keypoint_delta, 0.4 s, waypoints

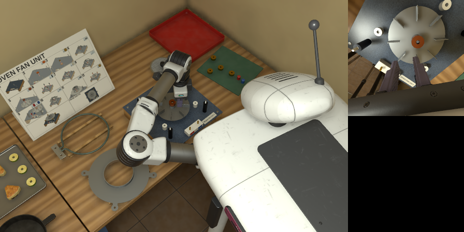R 23 1143 853, 0 100 0, -8 0 100, 28. Base. Camera 1311, 0 83 56, 100 0 0

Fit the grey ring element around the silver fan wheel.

R500500500 B486495608
